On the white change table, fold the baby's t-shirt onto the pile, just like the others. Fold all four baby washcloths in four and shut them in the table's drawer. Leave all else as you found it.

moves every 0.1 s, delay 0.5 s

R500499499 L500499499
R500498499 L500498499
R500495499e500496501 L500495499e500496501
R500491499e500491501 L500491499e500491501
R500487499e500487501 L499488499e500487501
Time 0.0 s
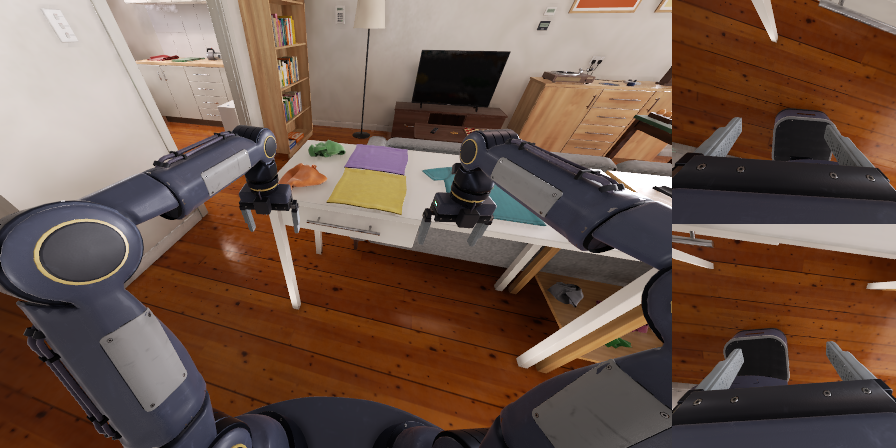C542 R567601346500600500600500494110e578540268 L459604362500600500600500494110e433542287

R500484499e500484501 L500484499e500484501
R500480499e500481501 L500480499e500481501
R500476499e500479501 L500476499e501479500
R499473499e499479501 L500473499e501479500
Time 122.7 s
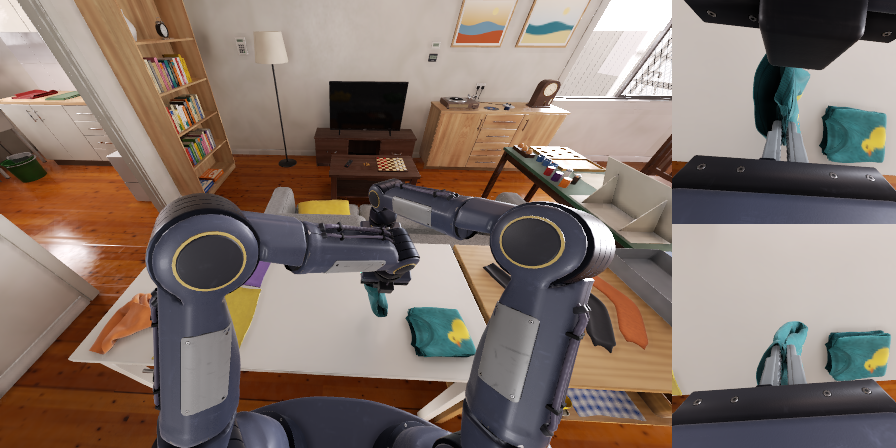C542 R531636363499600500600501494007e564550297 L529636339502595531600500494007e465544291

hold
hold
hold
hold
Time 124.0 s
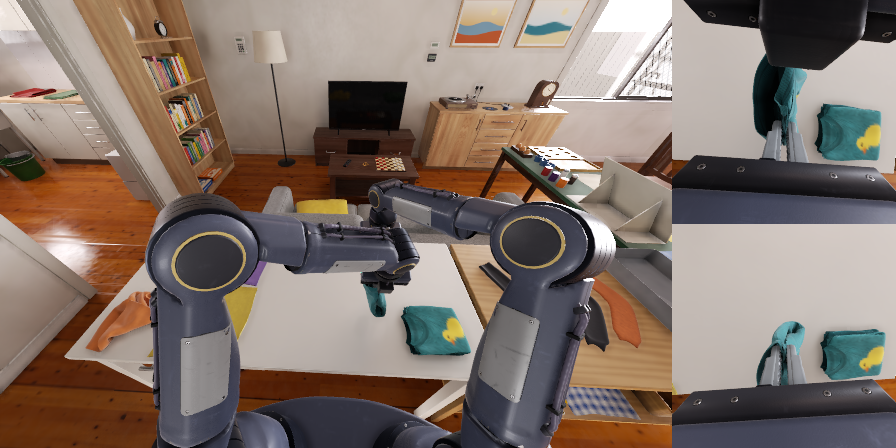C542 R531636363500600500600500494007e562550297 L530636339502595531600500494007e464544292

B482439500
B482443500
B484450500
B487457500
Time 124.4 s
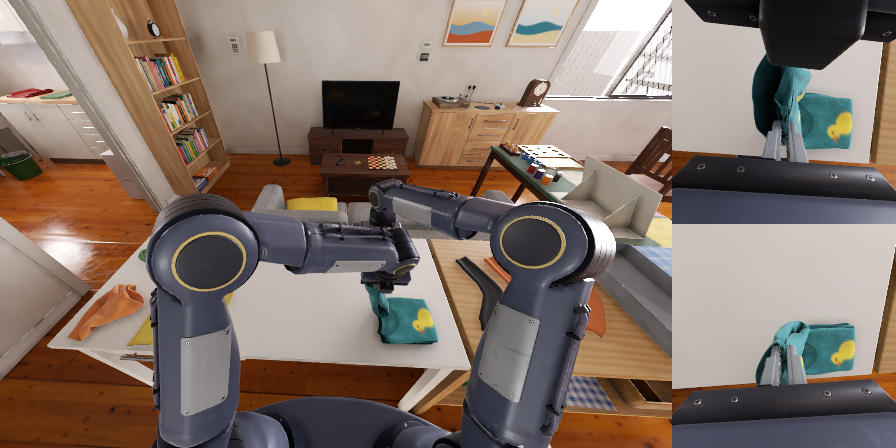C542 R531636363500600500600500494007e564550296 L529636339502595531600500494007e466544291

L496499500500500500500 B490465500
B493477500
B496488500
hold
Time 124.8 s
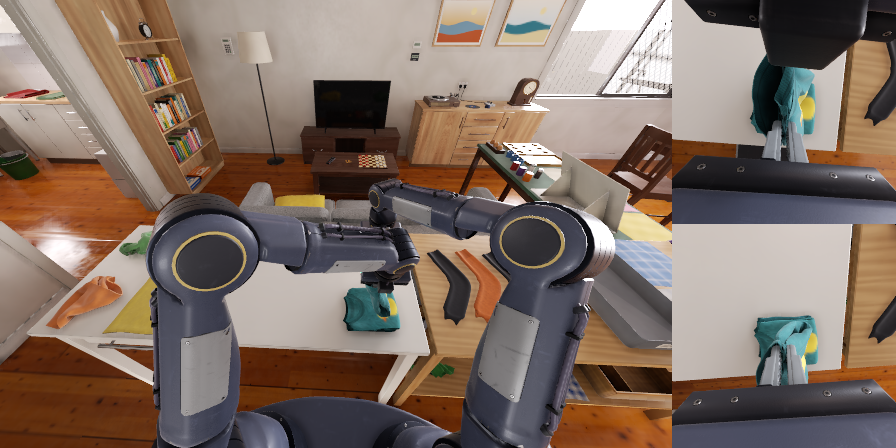C542 R530636363499600500600501494007e561550298 L529636339502595531600500494007e462544292

L498500499
hold
hold
hold
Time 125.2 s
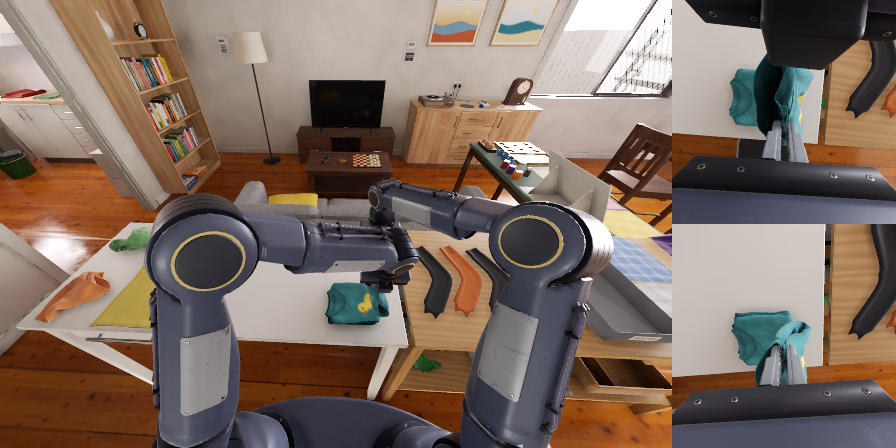C542 R530636363499600500600501494007e562550297 L528636339501595531600501494007e464544292

hold
hold
hold
hold
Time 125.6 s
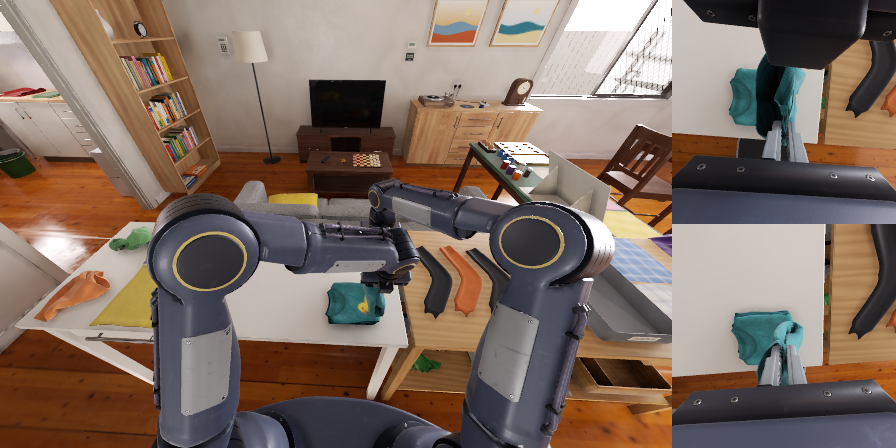C542 R531636363499600500600501494007e564550297 L529636339501595531600500494007e465544291

hold
hold
hold
hold
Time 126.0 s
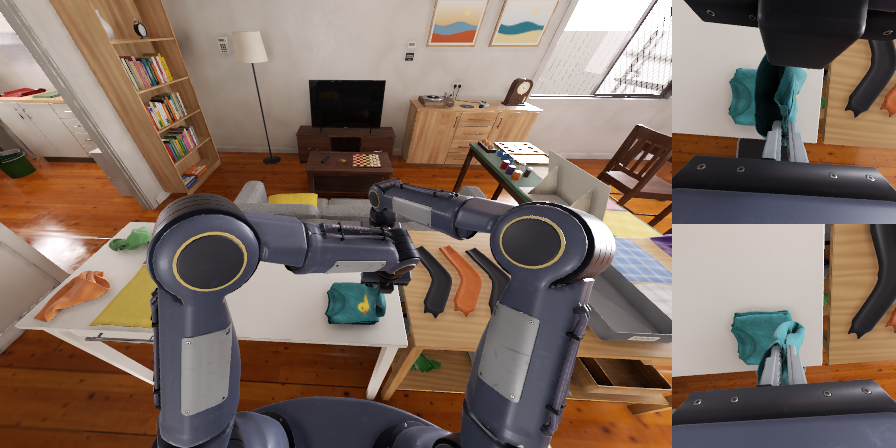C542 R531636363499600500600501494007e564550297 L529636339501595531600500494007e465544291

hold
hold
hold
hold
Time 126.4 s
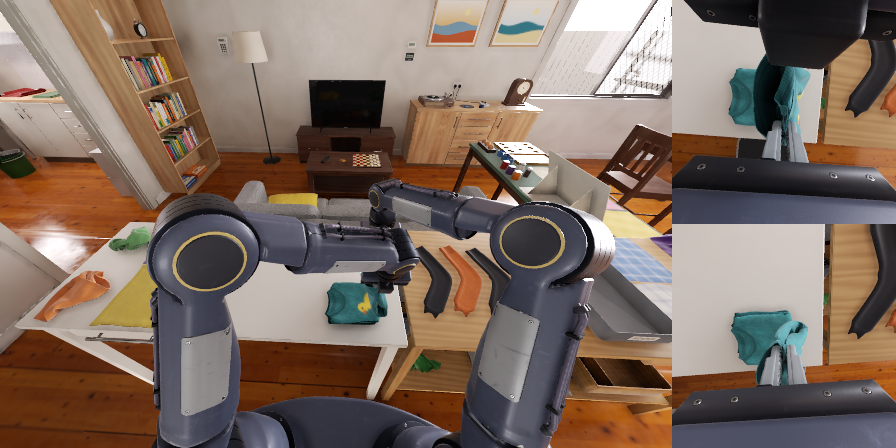C542 R531636363499600500600501494007e564550297 L529636339501595531600500494007e465544291

hold
hold
hold
hold
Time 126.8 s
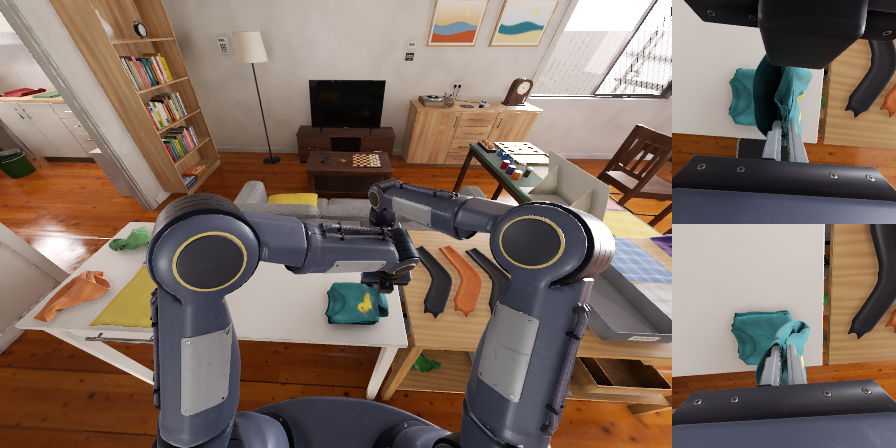C542 R531636363499600500600501494007e564550297 L529636339501595531600500494007e465544291

hold
hold
hold
hold
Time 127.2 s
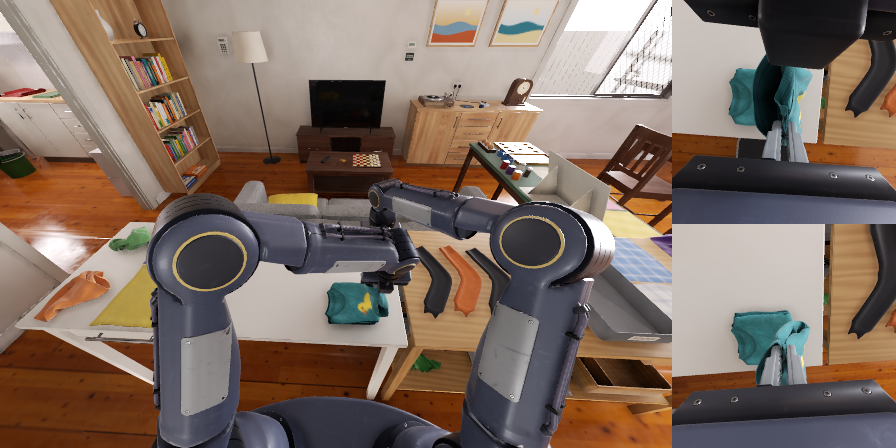C542 R531636363499600500600501494007e564550297 L529636339501595531600500494007e465544291

hold
hold
hold
hold
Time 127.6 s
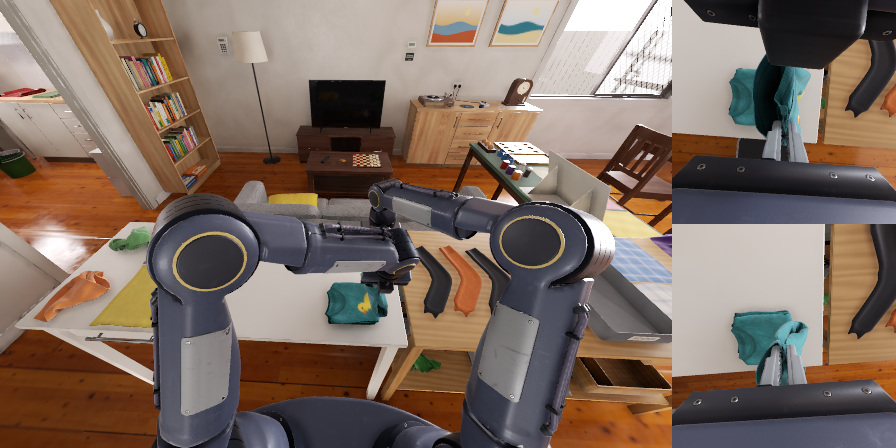C542 R531636363499600500600501494007e564550297 L529636339501595531600500494007e465544291

hold
hold
hold
hold
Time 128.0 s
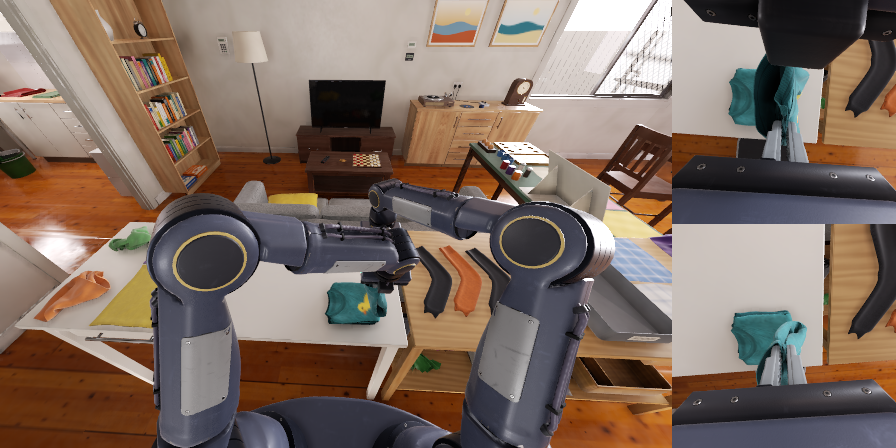C542 R531636363499600500600501494007e564550297 L529636339501595531600500494007e465544291

hold
hold
hold
hold
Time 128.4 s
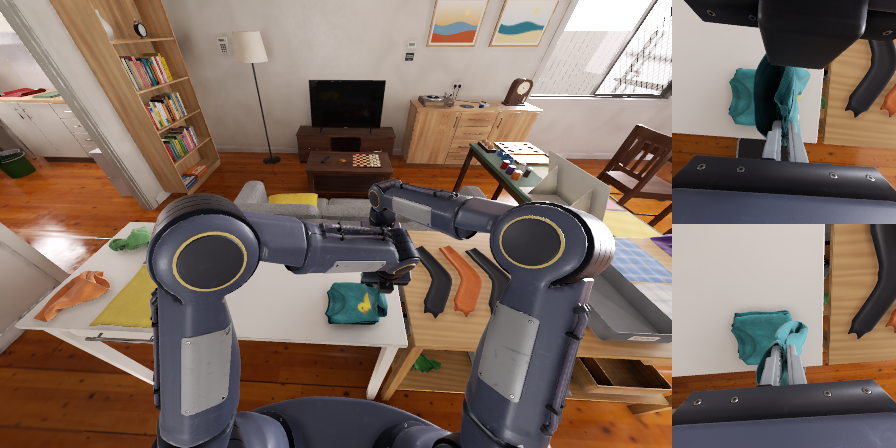C542 R531636363499600500600501494007e564550297 L529636339501595531600500494007e465544291

hold
hold
hold
hold
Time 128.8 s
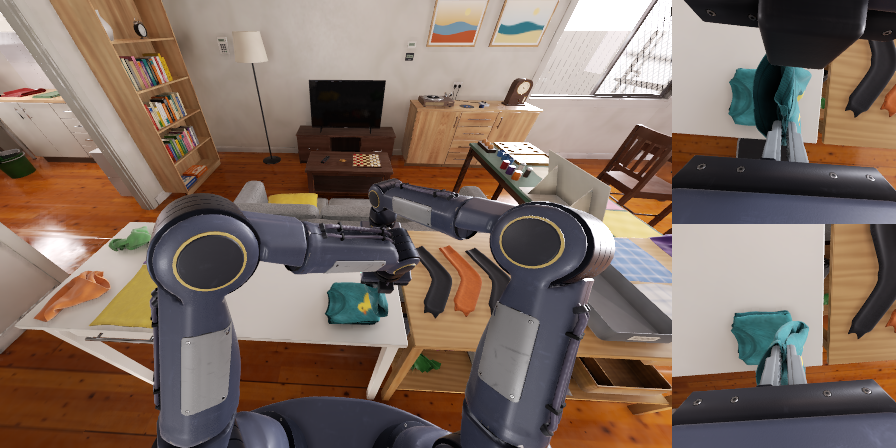C542 R531636363499600500600501494007e564550297 L529636339501595531600500494007e465544291

hold
hold
hold
hold
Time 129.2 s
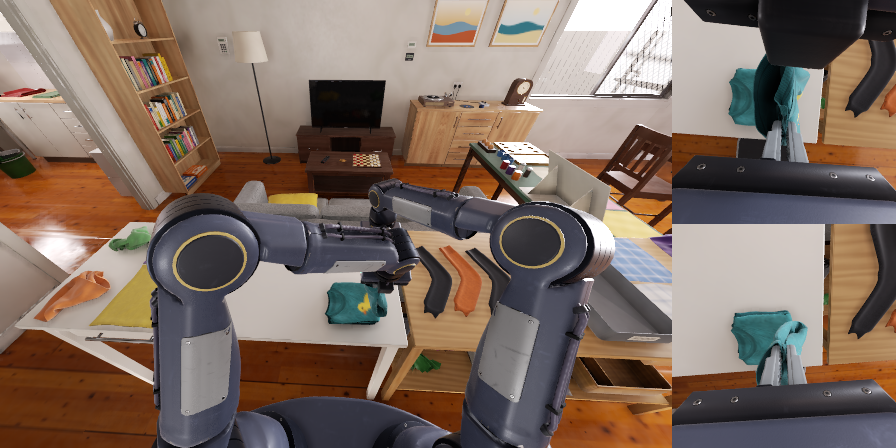C542 R531636363499600500600501494007e564550297 L529636339501595531600500494007e465544291

hold
R500505499 L500505499
R499511499500500499500 L499510499500500499500
R499515499500500498500 L498515499500501498500
R497517499500500498500 L497517499500501498500
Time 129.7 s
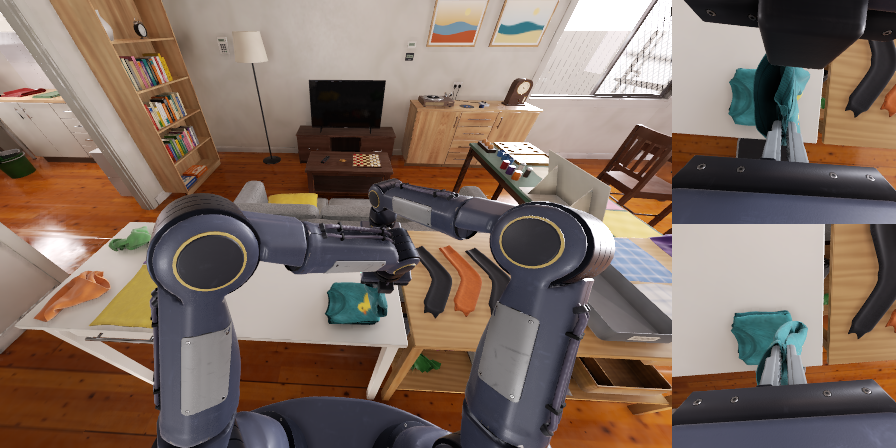C542 R531636363499600500600501494007e564550297 L529636339501595531600500494007e465544291

R496518498500500497500 L496516498500500497500
R495516498500500497500 L494514499500500497500
R491512499500500496500 L490512499500501496500
R487510500500500494500 L486511499500501494500
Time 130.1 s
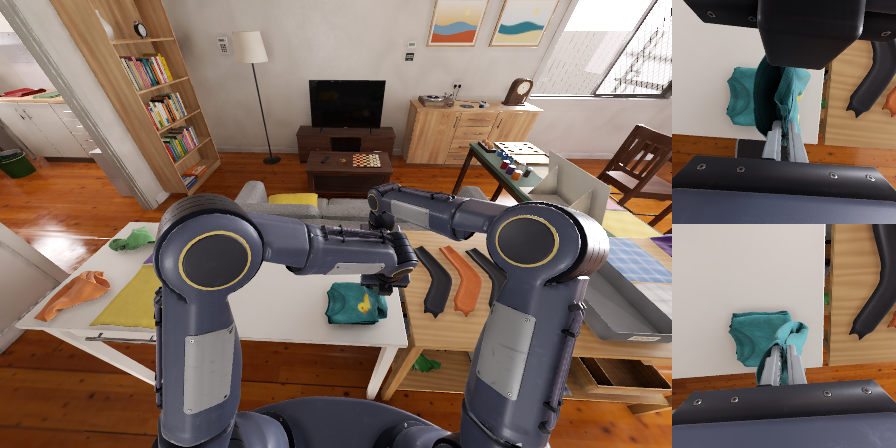C542 R530641363501600500600499494007e563551298 L529641339503595531600499493007e466544292

R483509500500500493500 L484509499500501493500
R482509499500500493500 L483509499500501493500
R483509499500500493500 L483509499499501494500
R485510499500500494500 L484510499499501494500
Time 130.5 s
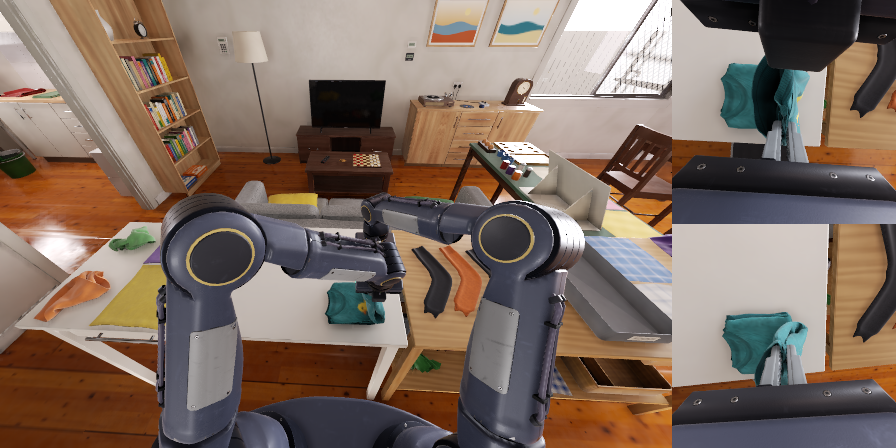C542 R528647363506600500600494494007e559553302 L526647339508595530600494493007e465545293

R486510499500500494500 L485510499500501493500
R486510499500500493500 L486510499500501493500
R486511498500500493500 L486511498500501494500
R487512499500500493500 L487512499500501494500
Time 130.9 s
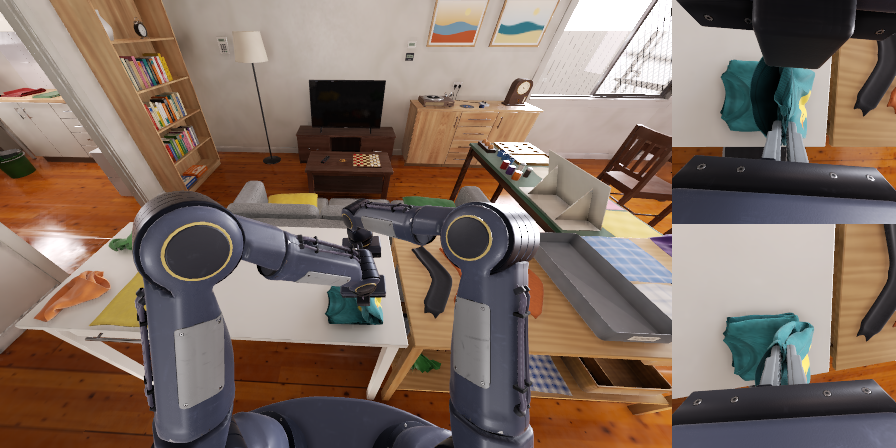C542 R520652363517598499598483494007e549556306 L519652339519594529598483491007e458544294

R488513499499499493500 L488513499500501493500
R488513499499500493500 L488513499499501493500
R489513499500500493500 L489514499499501493500
R490515499500500493500 L490515499500501492500
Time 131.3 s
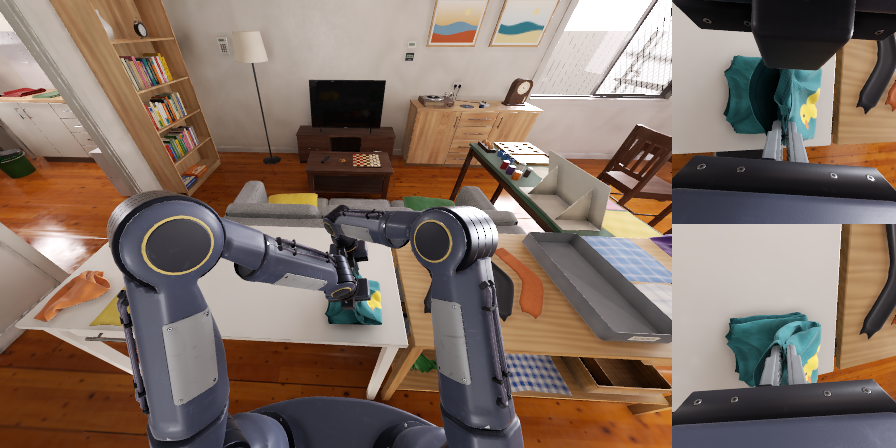C542 R515657363526597499596474494007e540560309 L513656339527592529596475490007e453544295

R492515499500500493500 L491515498500501492500
R492515499500500492500 L492515499500501493500
R492515499500500492500 L493516499500501493500
R494516499500500493500 L494516498500501492500
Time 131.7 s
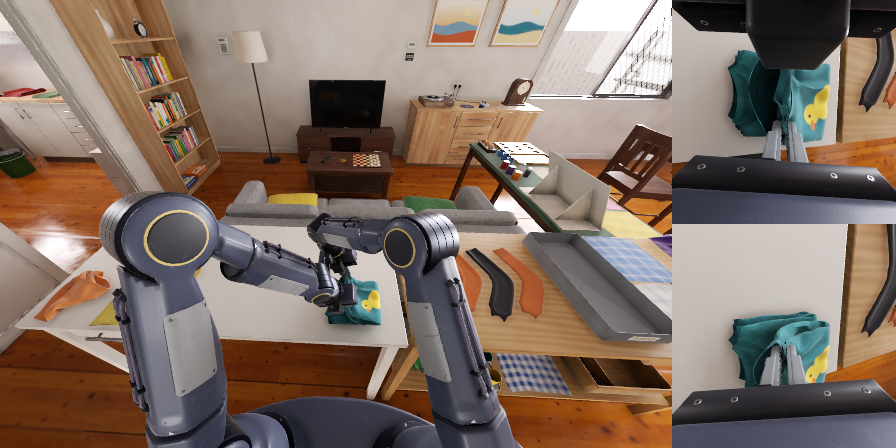C542 R509663363537593498593463495007e530567312 L508663339539588528592463488006e449546298

R496513499500500494500 L495513498500501493500e497512515
R497510499500500495500 L497510498500501495500e499510512
L500505498e498506507
R500502499500499499500 L500502499e499503503
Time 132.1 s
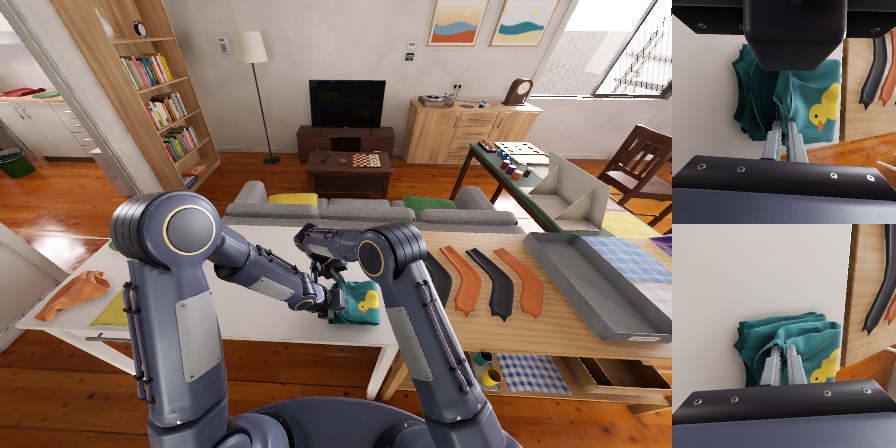C542 R505671363548588497588452495007e521575314 L504670339549583527587453487006e447550304

L500501499
R501500499
hold
R501499499500500501525 L500500499500500501525
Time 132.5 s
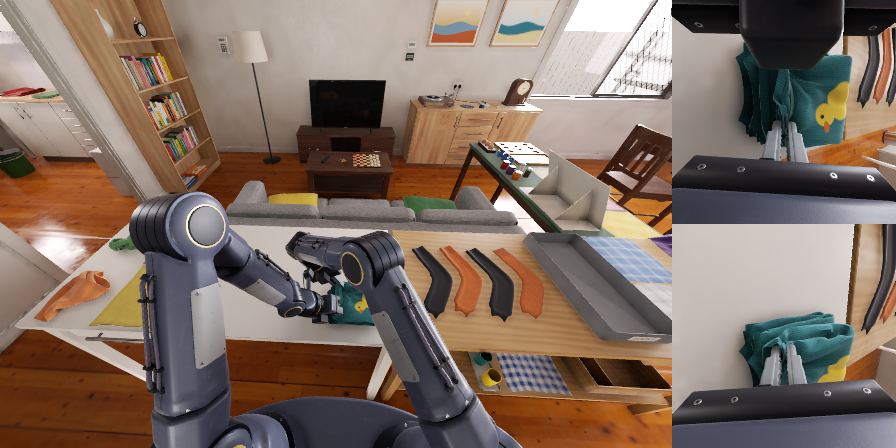C542 R504674363553585497585447495007e516581315 L503674339554580526584447486007e446554309

R500497499 L500498499
R500495499 L499495499
R498494499 L498494499
R497493499 L497494499
R496495499 L496496499
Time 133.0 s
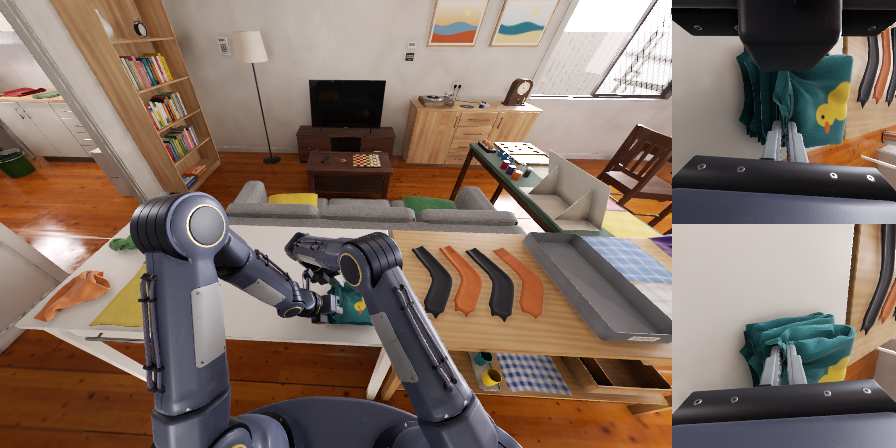C542 R504674363553585497585447495007e516581315 L503674339554580526584447486007e446554309

R496497500 L496497499
hold
R499499499 L499500499
L500500499
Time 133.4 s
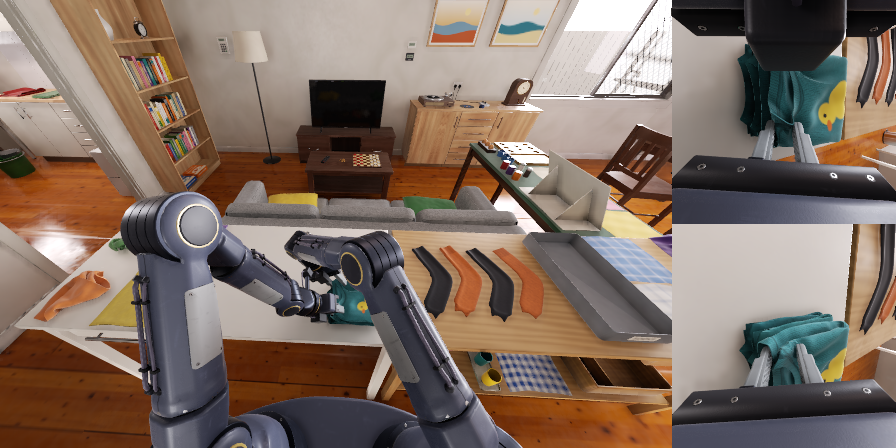C542 R503672363553585497585447495032e516580314 L502672339554580526584448486032e443553307

hold
hold
hold
hold
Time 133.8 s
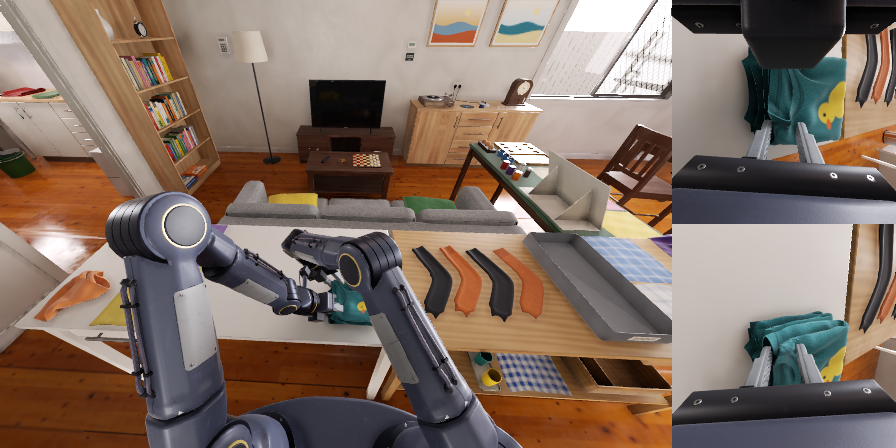C542 R502671363553585497585447495032e515580314 L500671339554580526584448486032e441553307

R502500499 L503500499
R503500499
hold
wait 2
R498499499 L498499499
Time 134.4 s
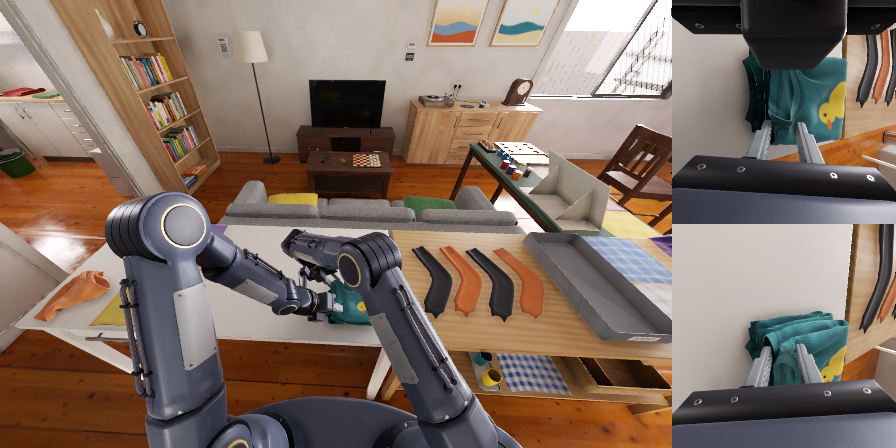C542 R502671363553585497585447495032e515580314 L501671339554580526584448486032e441553307

R495498499 L495498499
R492497499 L492497499
R490497499 L490497499
R489496500 L490497499
R489496500 L490496499
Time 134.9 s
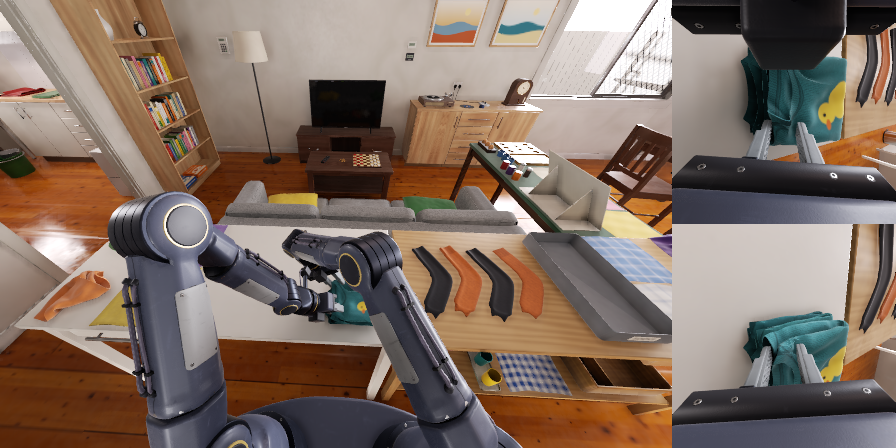C542 R502671363553585497585447495032e515580314 L501671339554580526584448486032e440553307

R490496499 L491496499
R491496499 L491496500
R492496500 L493497499
R494497499 L494497500e470513499
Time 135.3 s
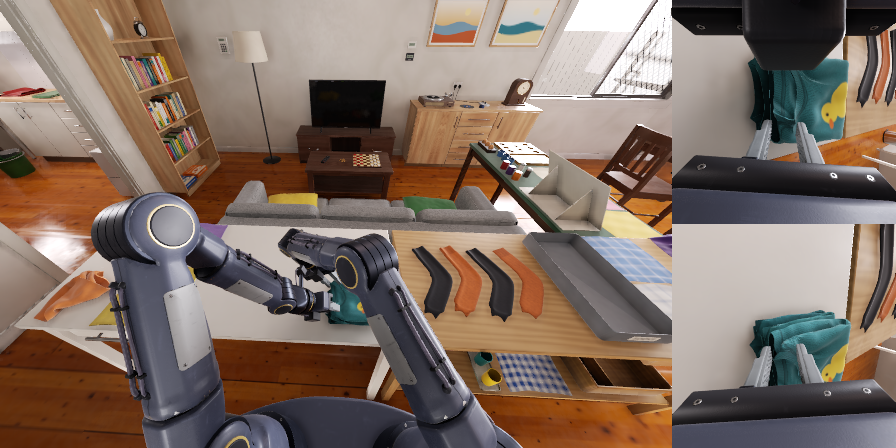C542 R498670363553585497585447495032e513582314 L497670339554580526584448486032e434553306

Le476512500
hold
hold
hold
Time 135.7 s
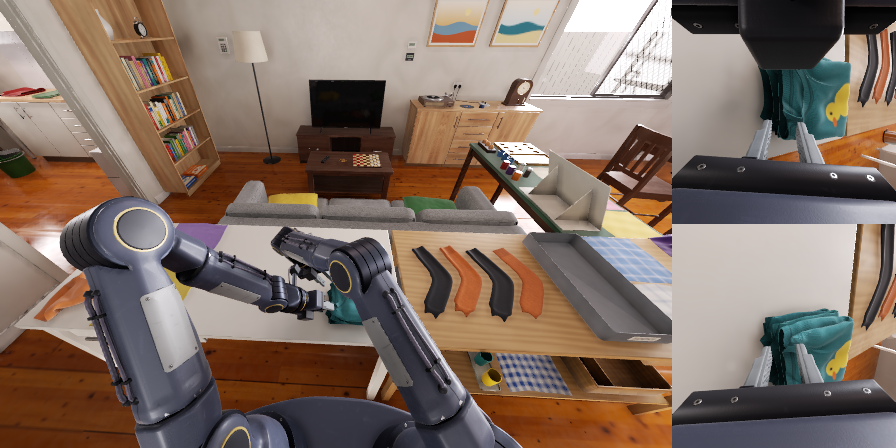C542 R493669364553585497585447495032e510584313 L492669340554580526584448486032e424555304

R497493501 L495494499
R492486503 L488488500
R489481504 L480483502
R490478505 L479480502
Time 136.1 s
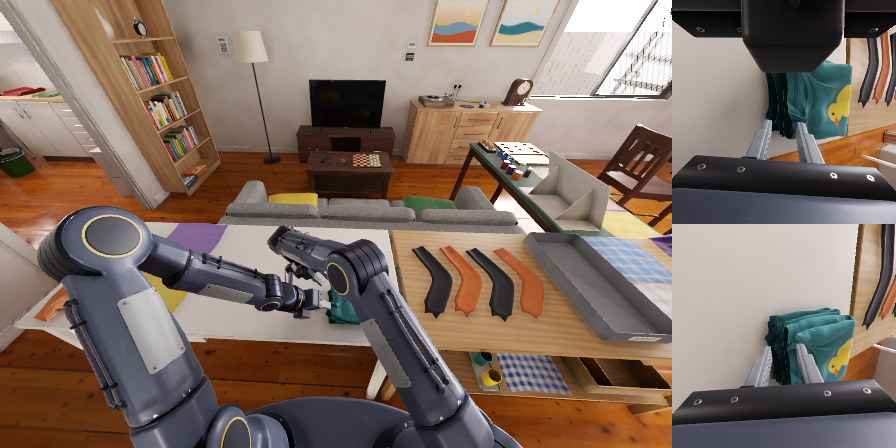C542 R492668363553585497585447495032e510584313 L491668340554580526584448486032e418558303

R494479504 L480482502
R497482503500501501500 L483486503499500501500
R500485503500501504500 L485491503499500503500
R503487502501500507500 L485493503499500504500
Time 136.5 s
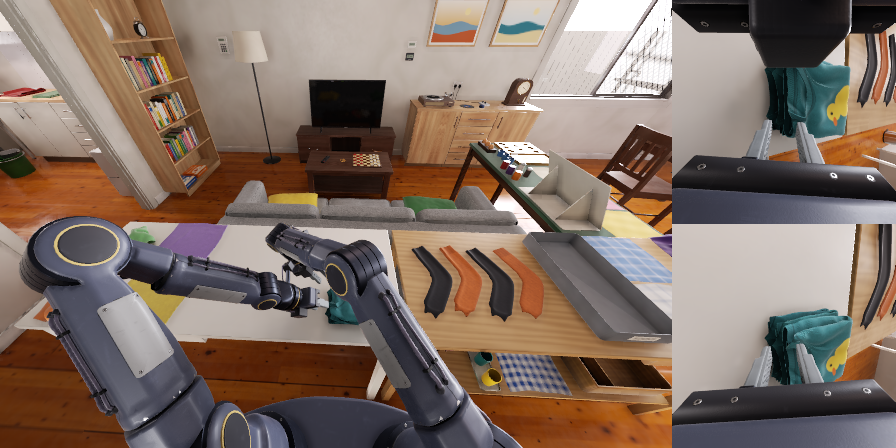C542 R490664365553585497585447496032e508585313 L487665340554580526584448486032e402565298

R507487501501500508500 L485494502498500505500
R509487501500500507500 L485495502498499505500
R511487501500500507500 L485495503499499506500
R513488500501500508500 L486495503499500506500
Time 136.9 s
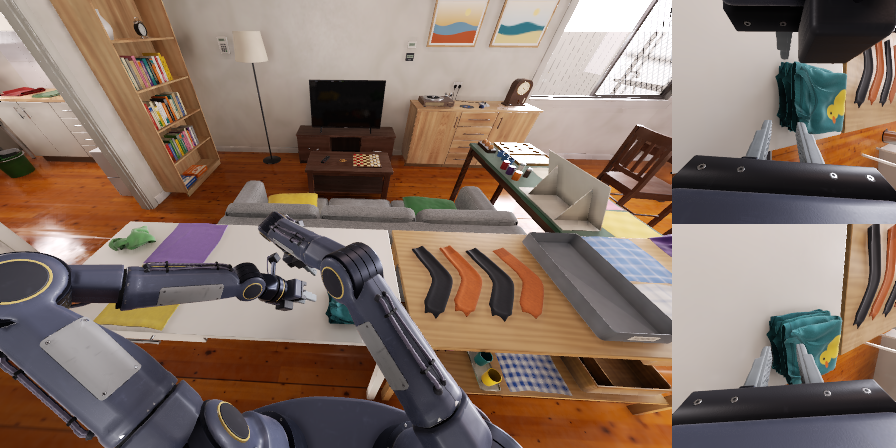C542 R487655367550586496586449495032e508584312 L477657342552581526585450487032e392568289

R517488500501500508500 L486495503498500505500
R520489500500500507500 L486495502498499505500
R523490500500500507500 L487496502499500505500
R525490500501500508500 L488496502498500505500
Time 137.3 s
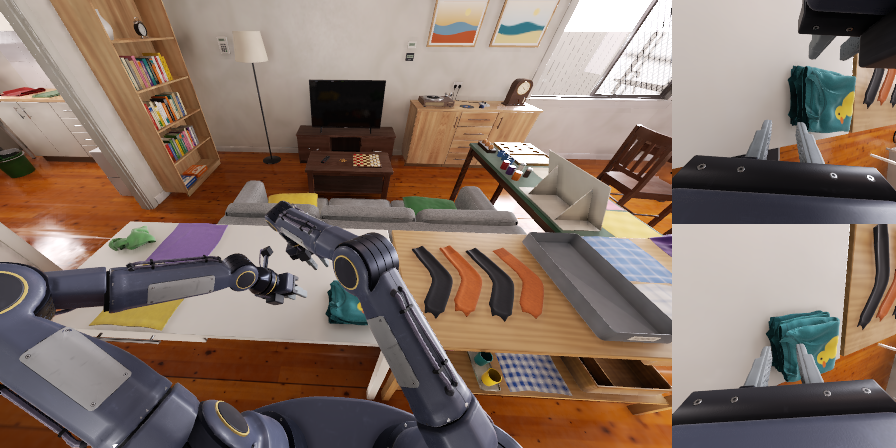C542 R490650368541591497591459495032e516576312 L470655344545586524589456489032e392567285

R529490499501500508500 L489497502498499506500
R532491499500500507500 L490497503499499506500
R536492499500501507500 L491497503499500505500
R539493498500501508500 L491498503498500505500
